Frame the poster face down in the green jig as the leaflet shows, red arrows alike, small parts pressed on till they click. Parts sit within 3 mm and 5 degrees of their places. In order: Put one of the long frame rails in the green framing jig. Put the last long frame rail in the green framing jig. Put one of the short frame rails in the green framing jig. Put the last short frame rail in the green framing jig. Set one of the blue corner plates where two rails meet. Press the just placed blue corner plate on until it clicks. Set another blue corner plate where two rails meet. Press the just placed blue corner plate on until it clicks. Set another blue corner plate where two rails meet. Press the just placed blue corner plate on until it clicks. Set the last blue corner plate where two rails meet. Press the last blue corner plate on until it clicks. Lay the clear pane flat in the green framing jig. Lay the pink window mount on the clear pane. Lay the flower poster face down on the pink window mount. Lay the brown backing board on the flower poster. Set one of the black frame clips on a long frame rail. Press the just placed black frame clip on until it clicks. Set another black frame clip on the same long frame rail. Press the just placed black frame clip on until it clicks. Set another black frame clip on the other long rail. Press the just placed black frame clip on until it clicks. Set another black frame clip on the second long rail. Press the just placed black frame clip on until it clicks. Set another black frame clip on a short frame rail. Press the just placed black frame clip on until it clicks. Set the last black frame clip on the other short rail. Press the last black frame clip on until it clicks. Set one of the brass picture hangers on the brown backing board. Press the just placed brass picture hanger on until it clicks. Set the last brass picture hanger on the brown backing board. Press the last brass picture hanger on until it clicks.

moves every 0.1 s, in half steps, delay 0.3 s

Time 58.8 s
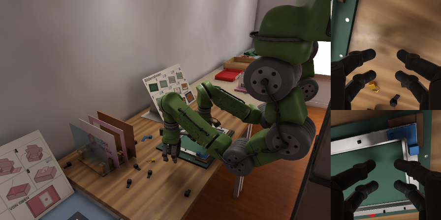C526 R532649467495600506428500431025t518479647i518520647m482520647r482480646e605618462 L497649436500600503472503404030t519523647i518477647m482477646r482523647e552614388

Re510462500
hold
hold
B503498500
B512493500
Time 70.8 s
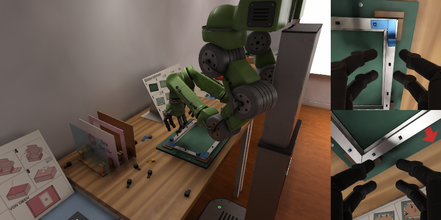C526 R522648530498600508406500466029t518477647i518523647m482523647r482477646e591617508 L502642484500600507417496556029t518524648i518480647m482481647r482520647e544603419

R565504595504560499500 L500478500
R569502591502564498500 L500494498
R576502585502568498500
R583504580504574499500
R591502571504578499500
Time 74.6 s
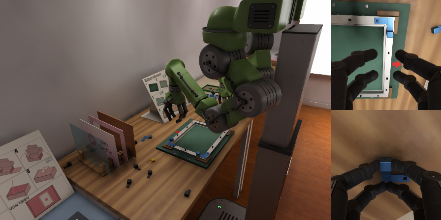C526 R589664581511599502486500599010t518487646i518514646m482506643r482495643e596622507 L502629484500600507417497556025t518521647i518480647m482481647r482520647e542597422

R500470498t500512495i500482493m500489495r500511495
R496450499500498500500t500512495i500484493m500490495r500511495
R487436502500492500500t500510496i500486494m500492497r500508496
R465440504500474498500t500508497i500488496m500495498r500506498
R440456508500456498500t500507498i500490497m500496499r500504499
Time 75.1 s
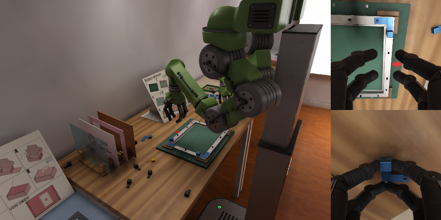C526 R589661581511599502486500599010t518487646i518514646m482506643r482495644e596621508 L502629484500600506417497556025t518521647i518480647m482481647r482520647e542597422

R413472509502436498500t500506498i500492497m500497499r500503499
R393482508502422498500t500505498i500493497m500499499r500501499
R387488494502418498500t500504498i500495498m500501500r500499500
R390492479500416498500t500503499i500496499m500502501
R396494457500418498500t500502499i500497499m500502501r500498501
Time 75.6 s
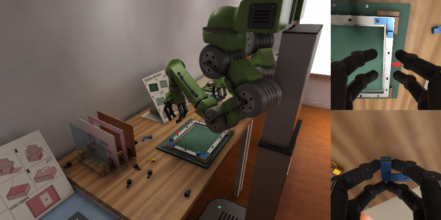C526 R576648583511599507455499589011t518487647i518514646m482507644r482494645e594614512 L502629484500600507417497556025t518521647i518480647m482481647r482520647e542597422

R403496438500422500500t500504499i500495498m500499500r500501500
R414498424500424502500m500499500
R422500415500424502500t500503499r500501500
R435506407500420500500i500496499m500501500r500499500
R452512402498418500500t500502499i500497499m500502500r500498500
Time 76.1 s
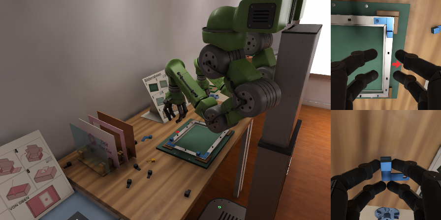C526 R546646576506599515406501533013t518486647i518515647m482509645r482492645e590613513 L502629484500600506417497556025t518521647i518480647m482481647r482520647e542597422

R477512399498416502500i500498499
R500512396497416504500m500502501r500498501
R517512402497424504500t500504499i500494499m500499500r500501500
R526512413498434502500t500507498i500490497m500494498r500506498
R523510439498456502500t500507497i500489496m500493497r500507497
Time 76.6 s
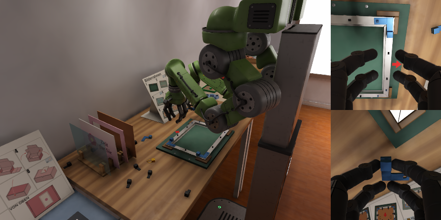C526 R530648551495599515409502459013t518486647i518515647m482509645r482492645e596614507 L502629484500600506417497556025t518521647i518480647m482481647r482520647e542597422

R514508466498476502500i500490496m500495498r500505498
R506506487498490500500t500505498i500493498m500499500r500501500
R503502496498498500500t500504499i500495499m500500501r500500501
Rt500503499i500496499m500501501r500499501
R500500500m500501501r500498501
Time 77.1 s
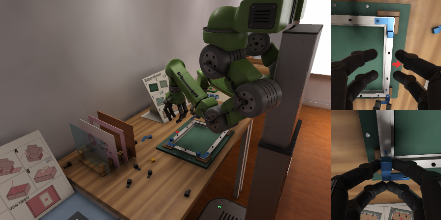C526 R535650531487599509441500419011t518487646i518515646m482507644r482494644e611614501 L502629484500600507417497556025t518521647i518480647m482481647r482520647e542597422

R500502500t500502499i500496498m500502500e496514501
R502510500498496502500i500497499r500498500e500516498
R502520502498494502500m500502500
R502520502
R500516500t500501499i500498499
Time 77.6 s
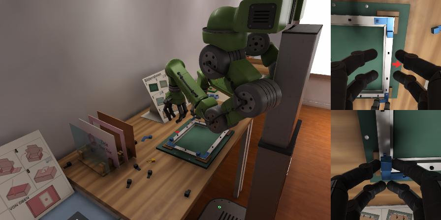C526 R535651531487599508442499419013t518487647i518515647m482509646r482492646e611615501 L502629484500600507417496556025t518521647i518480647m482481647r482520647e542597422

R500512500500500502500t500501500i500499500
R502510500t500499500i500501500
R500506500t500499500m500501500r500499500
R500504498t500498500i500502500m500502500r500498500
Rt500497500i500503500m500503500r500497500
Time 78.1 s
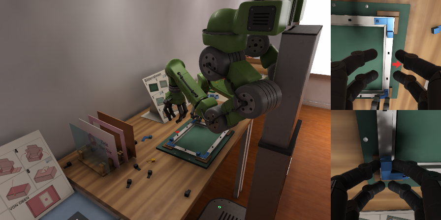C526 R535656531486599507444498417013t518486647i518516647m482510646r482491645e612617500 L502629484500600507417497556025t518521647i518480647m482481647r482520647e542597422

Rt500495500i500505499m500507500r500492500
Ri500503500m500507501r500492501
Ri500501500m500506501r500493501
R500498500r500496501
R499484496502500498500
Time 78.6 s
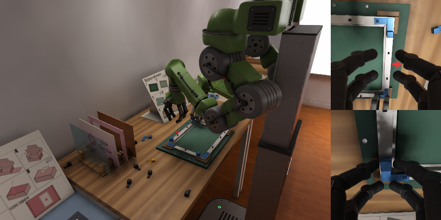C526 R535657531485599507444497417020t518482647i518519647m482513646r482488645e613618500 L502629484500600507417497556025t518521647i518480647m482481647r482520647e542597422

R495472491m500501500r500498500
R487478479502500498500m500501500r500499500
R483492473502500498500
R487500481
R497506495
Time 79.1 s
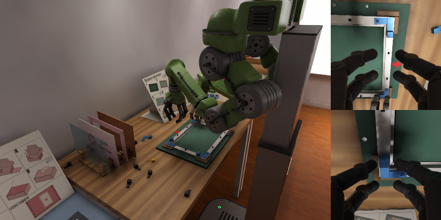C526 R535654530486599508444499417024t518480647i518520647m482519646r482481646e612617501 L502629484500600507417497556025t518521647i518480647m482481647r482520647e542597422

R504514503
R508522503
R509530506
R509536504
R506534501t501494504
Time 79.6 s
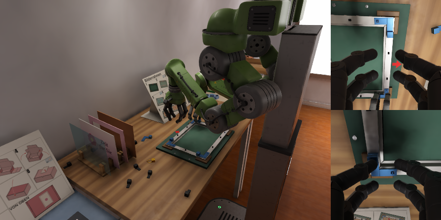C526 R532653527487599509444500417023t518481646i518520647m482520646r482480646e610617503 L502629484500600507417497556025t518521647i518480647m482481647r482520647e542597422

R504532499498500500500t501492505
Rt501490506
Rt501488507
R504528499t501487508 Lt500502500i500498500m500497500r500503500
R504512499498500502500t501486508 Li500497500m500496500
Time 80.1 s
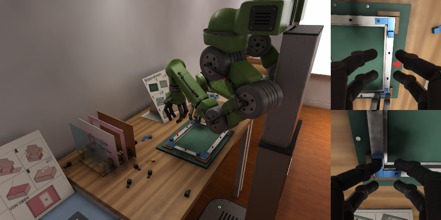C526 R533655528487599510444502417017t518486642i518520647m482520646r482480646e611618503 L502629484500600507417496556025t518521647i518480647m482481647r482520647e542597422

R502494500500500500500t501485508 L497500504500498500500m500497500
R502490502t501484506 L491502506500488500500
R501486504 L482504509500474500500
R502478502t500503498 L469508513502454498500
R502476498t499508496 L456512519502438498500
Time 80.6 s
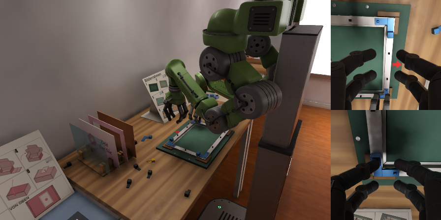C526 R533653528489599510444502417023t519481648i518520647m482520646r482480646e610617503 L502629484500600507417496555029t518522647i518478647m482478647r482522647e542597422

R500484498t499509496 L448518521502428498500
L445522523502422498500e471526536
L445524525502420498500e472516530
L445526525504420501500e475508528
L445530523504422503500e475508524
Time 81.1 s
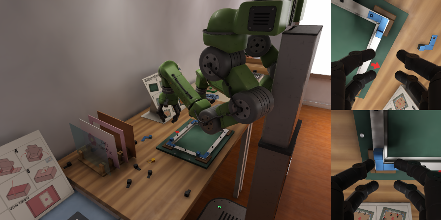C526 R533649528488599510444502417026t518478647i518520647m482520646r482480646e610615503 L492632488498600508401497512030t518523647i518477647m482477647r482523647e537603429

Re504492499 L445532523504422503500e473516528
L447536523504420503500
L447540523504422503500
L449542522504428503500
L456540519504436503500
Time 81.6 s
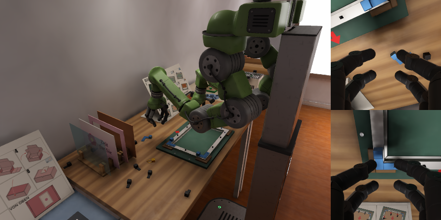C526 R533649528488599510444502417024t518480647i518520647m482520646r482480646e609615503 L476640495494600506419499441030t518523647i518477647m482477647r482523647e529606438

L471530513504456503500
L485520505504476503500
L496510499502490502500
hold
hold
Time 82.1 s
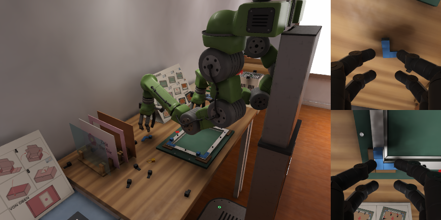C526 R533649528488599510444502417024t518480647i518520647m482520646r482480646e610615503 L464651501490599503468500405030t518523647i518477647m482477647r482523647e521613445

hold
L500518500500498500500
L502534498
L503540496
L502538498t500496500i500504500m500503500r500497500
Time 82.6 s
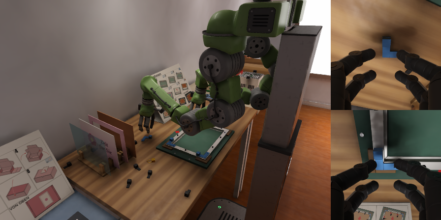C526 R533649528488599510444502417024t518480647i518520647m482520646r482480646e610615503 L463652501488599503473500404030t518523647i518477647m482477647r482523647e521614445

L502530498t500494500i500506500m500505500r500495500
L502520498r500495500
L500512498t500494500i500506500m500505500r500495500
Li500506500m500505500r500495500
Lt500499500i500502500m500502500r500498500
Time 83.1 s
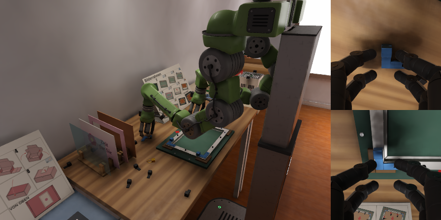C526 R533649528488599510444502417024t518480647i518520647m482520646r482480646e610615503 L463662501489599503474500403024t518519647i518479647m482479647r482521647e522617444

L502500500t500493497i500511496m500510497r500490497
Lt500485493i500521490m500520491r500480491
Lt500481491i500526487m500524488r500476488
Lt500483492i500523489m500515492r500484492
Lt500485494i500521491m500511495r500488495
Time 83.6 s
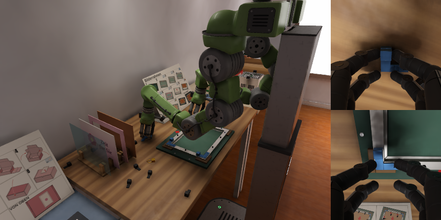C526 R533649528488599510444502417024t518480647i518520647m482520646r482480646e610615503 L463664501488599503474500404013t518515647i518485647m482486646r482514646e522618444

L502496498t500487495i500519492m500508496r500491496
R502492498e500494500 L502490498t500488495i500517493m500507497r500492497e500488500
R502478498e500480500 L500478498t500490496i500515494m500505498r500494498e500474500
R502464498e500466500 L500464498t500491497i500513495m500503499r500497499e500464500
R502452498e498460500 L502452498t500493497i500511496m500501500r500499499e500460502
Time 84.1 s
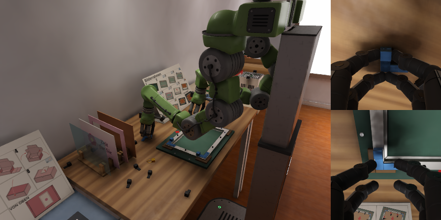C526 R533649528488599510444502417024t518480647i518520647m482520646r482480646e610615503 L463664501489599503474500404010t518513646i518486646m482494643r482505643e522618444

R500448500e498456502 L502448498t500494498i500509497m500499500r500501500e500458502
R500452500e498456500 L500452500t500494498i500507497m500499500r500501500e500456502
R502456498e500456500 L500454500t500495498i500506498m500498501r500502501e500454502
R502456498e502456500 L500456498m500498501r500502501e500456500
R502456498e502456500 L502456498t500496498i500506498e500456500
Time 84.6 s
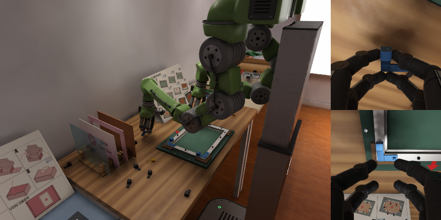C526 R533639528488599510444502417024t518480647i518520647m482520646r482480646e609606503 L463654501489599503474500404011t518513647i518486647m482493644r482507644e522609444

R500456498e500458500 L502456498e500456500
R500456498e500458500 L502456498e500456500
R502460500e502460500 L500460498t500494498i500509497m500502499r500498499e500458500
R502470500e504464499 L500470498t500492497i500512496m500505498r500495498e500462500
R500486498e504478499 L500484498t500491497e500478500
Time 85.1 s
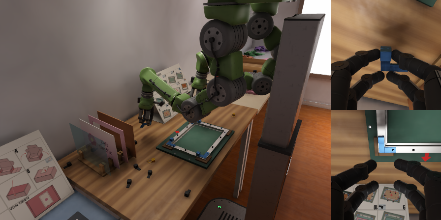C526 R533626528488599510444502417024t518480647i518520647m482520646r482480646e609594503 L463641501489599503474500404012t518514647i518485647m482491645r482509645e522596444

Re502492500 Lt500492497
Lt500493497i500510496m500501499r500499499
L502498500t500495498i500508497m500499500r500501500
Lt500496499i500507498m500498501r500502501
hold
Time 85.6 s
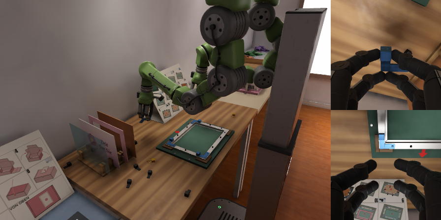C526 R533621528488599510444502417024t518480647i518520647m482520646r482480646e610586503 L463635501489599503474500404011t518513647i518486647m482493644r482506644e522589444

R500498512502506500500 L514496498500506500500t500494498i500508497m500501500r500499500
R495498530502514500500 L533496498500516500500t500495498i500507497m500499500r500501500
R488498557500528500500 L563496497500532502500i500505498m500498501r500502501
R485500583500542500500 L592494498500546502500t500497498i500504498m500497501r500503501
R488498601500544502500 L610496499500554500500t500497499m500497501r500503501
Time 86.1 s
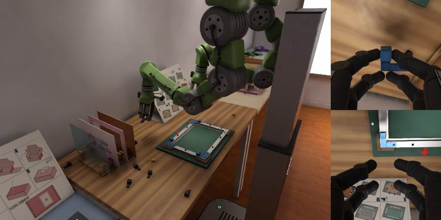C526 R532620530488599511442502419024t518480647i518520647m482520646r482480646e609586503 L465635501489599503470500404012t518514647i518486647m482492644r482508644e523589444

R490494612502542502500 L618498500500560500500i500505498
R496492617502536500500 L622500499500562500500t500494498i500509497m500503499r500497499
R500488618502528500500 L622504499500562498500t500490496i500514495m500509496r500491496
R500480616502526500500 L622508499502562498500i500513495m500508497
R496472613502526500500 L622512499502562498500t500491497i500512496m500504498r500496498
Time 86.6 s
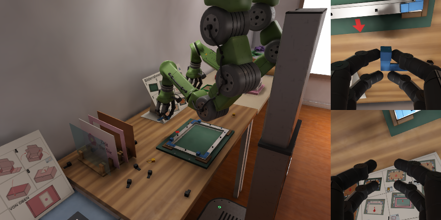C526 R529620556492599514417501445024t518480647i518520647m482520646r482480646e595587507 L492634501490599509430499429013t518514647i518485647m482489645r482511645e535591433

R495466609502520500500 L622516499500562498500t500492498i500510497m500501500r500499500
R494462603502514500500 L620518499500562498500t500493498i500509497
R494466582502510500500 L620522499500562498500t500495498i500508497m500499501r500501501
R495476554 L620524499500562498500t500496498i500507498m500497501r500503501
R499486526 L620528497501562496500t500497498i500505498m500497501r500503501
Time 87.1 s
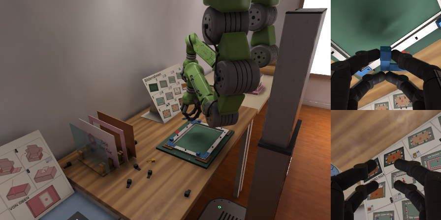C526 R528614587496599515406501465024t518480647i518520647m482520646r482480646e580583524 L525637501496599513402499479011t518513647i518485647m482493644r482507644e540591420

L620530499503560496500m500496501r500504501
R500496498 L612534499503556496500t500497499i500504499m500497501
R500498498502500500500 L600536497500552498500t500496498i500506498m500499500r500501500
L573530499500538498500t500492497i500511496m500506498r500495498
L544522502501522496500t500491496i500513495m500508497r500492497
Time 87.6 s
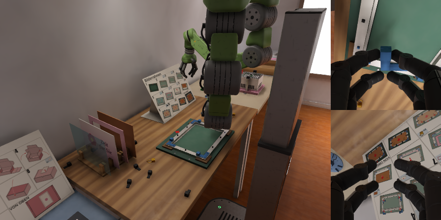C526 R527610598496599515405501468024t518480647i518520647m482520646r482480646e574578533 L557645502504599514406499535012t518514647i518485647m482489645r482510645e538592418

L520514500501512496500t500490497i500515495m500509497r500491497
Lt500491497i500513495m500504498r500495498
L502500498t500493497i500511495m500502499r500498499
Lt500494497i500509496m500499500r500501500
R501498496 Lt500495498i500507498m500498501r500502501
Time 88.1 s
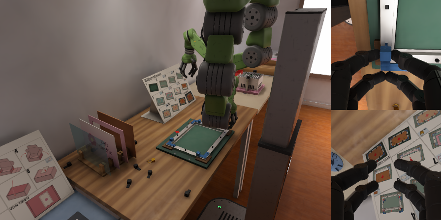C526 R527610598496599516405502468024t518480647i518520647m482520646r482480646e574579533 L571651502509599512418500558011t518513647i518486647m482493644r482506644e538594422

Lt500496498i500506498m500497501r500503501
Lt500494498i500508497m500500501r500500501
R501498496 Lm500501500
Li500510497m500502499r500498499
Lt500495498i500508497m500500499r500500499
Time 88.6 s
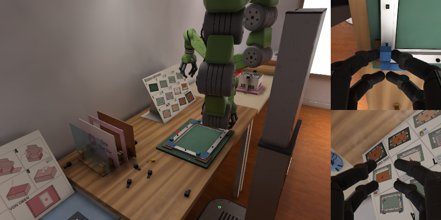C526 R527610598496599516405502468024t518480647i518520647m482520646r482480646e574579533 L571651502509599512418501558012t518513647i518485647m482491644r482508644e538594423

Lt500496498i500506498m500498500r500502500
Lt500496499i500505498m500497501r500503501
L500502498502498500500i500507498m500499501r500501501
L497510495507496497500t500492497i500511496m500504499r500496499
L497516495511496496500
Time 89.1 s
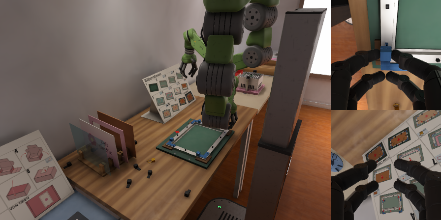C526 R527610598496599516405502468024t518480647i518520647m482520646r482480646e574579533 L571651502509599512418501558012t518513647i518485647m482491644r482508644e538594423

L499518496t500494497i500508497m500502499r500498499
L501516496t500496499i500506498
L500512498t500499500i500501500m500499500r500501500
L500508498t500501500i500499500m500499500r500501500
L500506498t500501500i500499500m500498501r500502501
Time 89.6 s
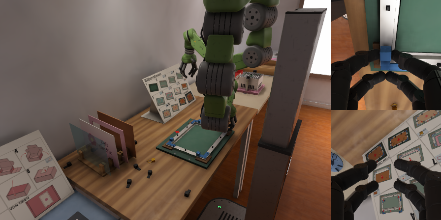C526 R527610598496599516405502468024t518480647i518520647m482520646r482480646e574579533 L571655502511598517417499556012t518513647i518485647m482493644r482507644e536595419

Lt500502500i500498500m500497501r500503501
L500500498t500503500i500498500m500496501r500504501
Lt500505500i500495500m500493501r500508501
Li500497500m500492501r500508501
Lm500493501r500507501
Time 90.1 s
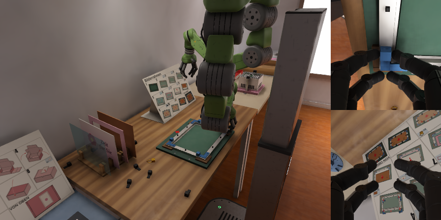C526 R527610598496599516405502468024t518480647i518520647m482520646r482480646e574579533 L571657502511598517417499556016t518515647i518483647m482490645r482509645e536595419

Lr500505501
L502494498500500498500m500497501
L505482497i500500499
L510474492
L523480484
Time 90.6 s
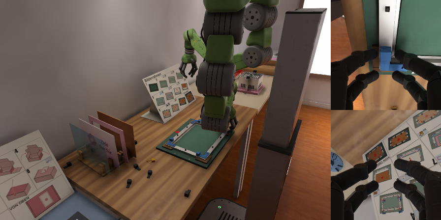C526 R527610598496599516405502468024t518480647i518520647m482520646r482480646e574579533 L571657502511598517417499556024t518520647i518480647m482482646r482519646e536595419

L528492481
L517500487
L503508494
L496518499498500498500
L494526497t500501500
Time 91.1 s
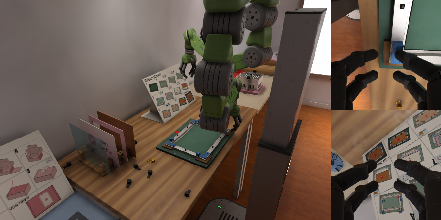C526 R527610598496599516405502468024t518480647i518520647m482520646r482480646e574579533 L575653499511598517417500556024t518520647i518480646m482480647r482519647e535595418

L493534495
L495538493498500500500
L498536489t501508504
Lt501510506
Lt501512507
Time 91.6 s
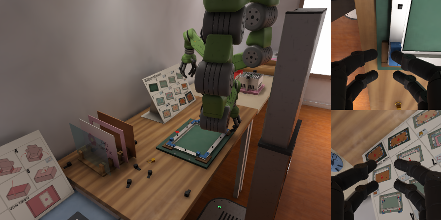C526 R527610597496599516405502468024t518480647i518520647m482520646r482480646e574579533 L574654500511598518417499556018t518514643i518480646m482480647r482519647e536595418

Lt501513507
L500526488t501514508
L499508494498500498500t501516508
L496494499500500498500t501516507
L490490500502498498500t501516505
